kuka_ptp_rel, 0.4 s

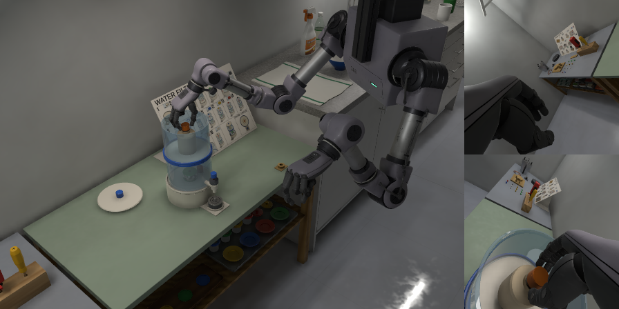R joints 36 5 89 9 -88 -7, 640 -289 332, -1 -1 -100, 99 14 -1, 34, tips 15 22 124, 23 71 125, 5 72 125, -11 40 65, -27 38 59. L joints 17 15 133 0 -98 0, 494 360 437, 25 26 -93, -97 -1 -26, 24, tips 15 -27 124, 22 -67 126, 5 -66 125, -11 -40 66, -27 -38 59. Torso joints 561. Base. Camera 945 1213 1245, -25 -78 -57, -95 33 -3

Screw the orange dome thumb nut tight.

R: PTP_REL {A1 10.65, A2 7.18, A3 -17.05, A4 29.62, A5 -10.42, A6 -42.39}
R: GRIP(34.7)
R: SET_index({index_x 0.3, index_y 1.2, index_z -0.1})
R: SET_ring({ring_x 0.1, ring_y -0.4, ring_z 1.0})
L: PTP_REL {A1 -0.01, A2 0.05, A3 0.00, A4 0.03, A5 0.01, A6 0.03}
L: GRIP(24.5)
